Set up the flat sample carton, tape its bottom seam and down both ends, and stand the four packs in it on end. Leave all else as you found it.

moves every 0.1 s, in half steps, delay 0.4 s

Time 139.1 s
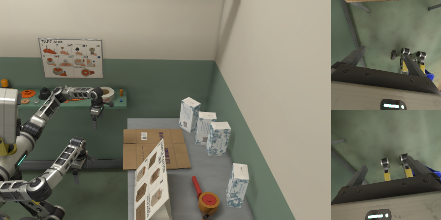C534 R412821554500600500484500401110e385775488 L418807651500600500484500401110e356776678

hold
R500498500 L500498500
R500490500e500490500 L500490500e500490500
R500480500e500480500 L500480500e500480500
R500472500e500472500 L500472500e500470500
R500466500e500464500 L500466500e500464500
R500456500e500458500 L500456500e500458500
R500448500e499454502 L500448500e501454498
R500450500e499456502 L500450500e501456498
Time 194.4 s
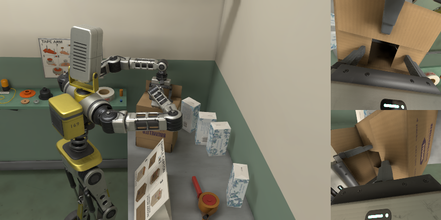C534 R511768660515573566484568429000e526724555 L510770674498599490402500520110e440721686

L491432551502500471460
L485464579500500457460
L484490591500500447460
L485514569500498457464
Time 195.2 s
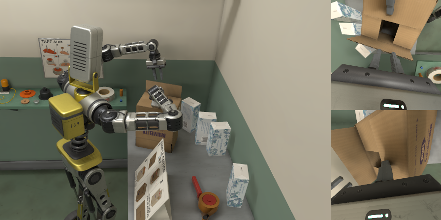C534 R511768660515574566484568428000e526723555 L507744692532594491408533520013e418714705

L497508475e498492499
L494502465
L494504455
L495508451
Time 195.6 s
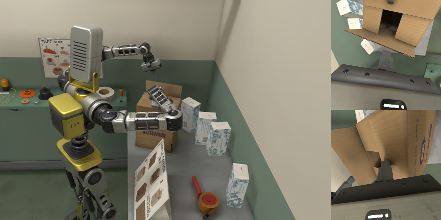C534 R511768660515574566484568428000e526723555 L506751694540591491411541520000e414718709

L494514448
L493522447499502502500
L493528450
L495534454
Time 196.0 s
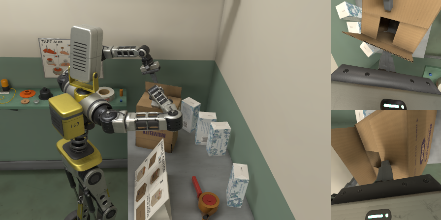C534 R511768659515574566484567428000e526724555 L504752686540591492411541519000e414716708

L495536456
L495540464
L496540469
L495538476e502510501
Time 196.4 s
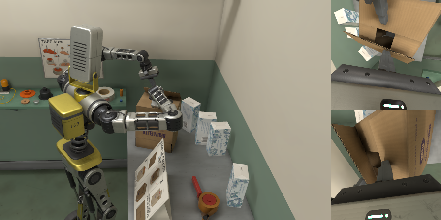C534 R510768659515574565484567428000e526723555 L502756677540591493411541520000e415718708

L498534483
L497528490
L495526496
L496522499
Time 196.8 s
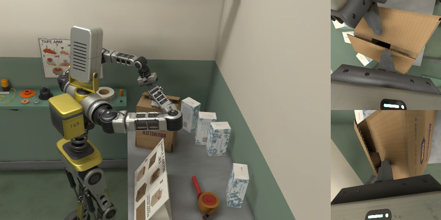C534 R510768659515574565484567428000e526723555 L501764670540591492411541520000e416720708

L496518499
L497516500
hold
L497516500
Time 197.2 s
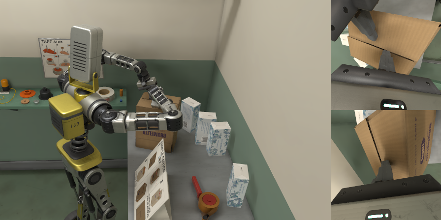C534 R511768659515574566484567428000e526723555 L501768669541591492411542520000e416722709

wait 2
L497510500
L496502499
L496498495500498503500
L496500492500494503500
L498506493499494502500
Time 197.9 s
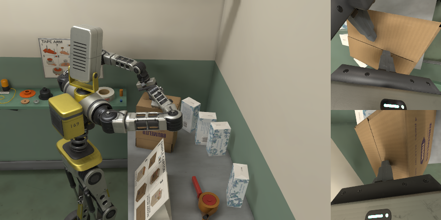C534 R510768659515574566484567428000e526723555 L501768669541591491412542520000e415722709

L500514497
L502516501
L502516501
hold
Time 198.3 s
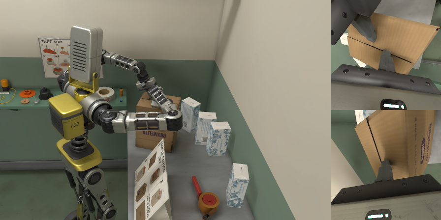C534 R511768659515574566484567428000e526723555 L500768667541591493411541517000e416721708

L502516501
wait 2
R499502494
R500492487
R504484465496494499500
R512480441494484495540
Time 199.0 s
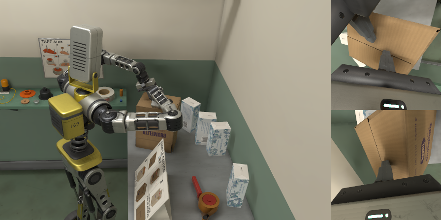C534 R511768659515574566484567428000e526723555 L500769667541591493411542517000e416722709

R524494415492472491540
R534512395488462489540
R541532386486456485534
R549544386486452482500
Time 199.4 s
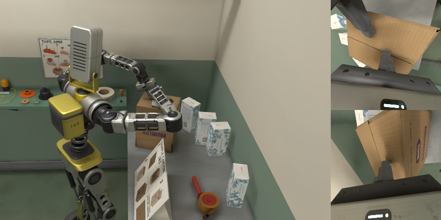C534 R511765652513575564489566425000e525723548 L500769667541591492411542517000e416722709

R552556391489448482500
R557566398490448480500
R561576403491448478500
R563580410494446478500
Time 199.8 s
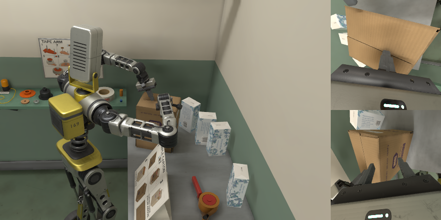C534 R520770629503580560520558421065e517728524 L500769667541591492411542517000e416722709

R564584416495446476500
R565588421497448475500
R567590425497448475500
R570592425495448474500
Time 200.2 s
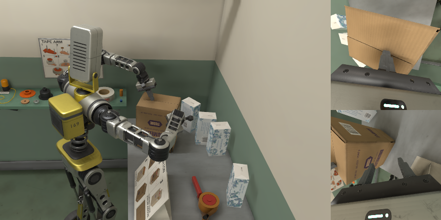C534 R533786608492583555557549434065e509733511 L500769667541591492411542517000e416722709

R570590425496448472500
R569588422496448472500e522508524
R568584416495448471500
R571576413495448471500
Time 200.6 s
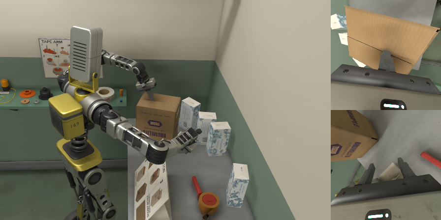C534 R547805591488586549586534461065e509735512 L500769667541591492411542517000e416722709

R563572410491450473500
R558560414489454474500
R545544431490466480500
R531528453492478487500
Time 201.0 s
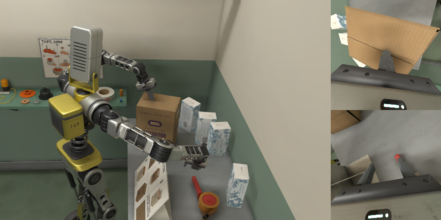C534 R562823573488590542599515497065e514739518 L500769667541591492411542517000e416722709

R517512478496488492500
R505504494
hold
hold
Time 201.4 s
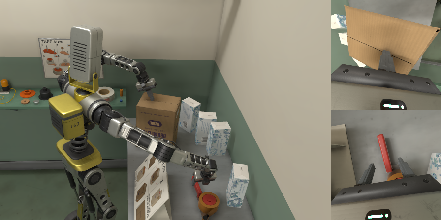C534 R572832558491594534597501522065e517744524 L500769667541591492411542517000e416722709

hold
hold
R503502500
R504502498
R503502500
